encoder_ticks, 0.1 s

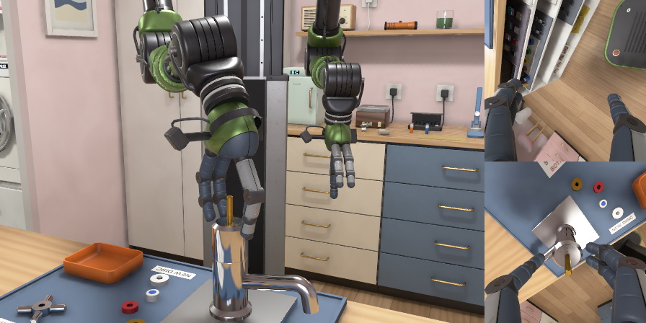R joints -20 29 71 10 -61 165, 666 5 159, -1 0 -100, -84 -55 0, 62, tips 0 -40 146, 12 39 146, -12 39 147. L joints 0 -39 129 0 -104 0, 254 220 84, 44 0 -90, -90 0 -44, 126, tips 0 75 145, 12 -74 147, -12 -74 147. Torso joints 779. Base. Camera 1268 41 375, -97 -3 -22, -3 100 0
1825,2379,2854,2161,1351,3923,62,0,-40,146,12,39,146,-12,39,147,2044,1608,3510,2050,868,2052,126,0,75,145,12,-74,147,-12,-74,147,779,0,0,2048

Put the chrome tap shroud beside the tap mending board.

1824,2375,2824,2163,1386,3917,62,0,-40,146,12,38,147,-12,39,147,2044,1608,3510,2050,868,2052,126,0,75,145,12,-74,147,-12,-74,147,779,0,0,2048
